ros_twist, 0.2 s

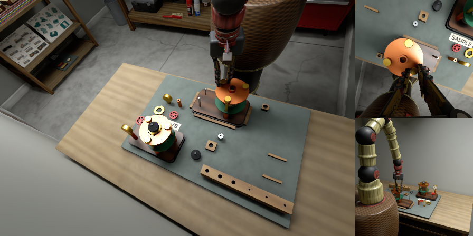R 405 159 182, 0 0 -100, 69 -73 0, 22. Base. Camera 753 421 668, -22 -47 -85, -72 67 -19

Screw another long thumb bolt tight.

twist: {linear: {x: 0.000, y: 0.000, z: 0.000}, angular: {x: 0.00, y: 0.00, z: 0.02}}
gripper: {position: 0.037}
cmd_vel: {linear: {x: 0.000, y: 0.000}, angular: {z: 0.00}}
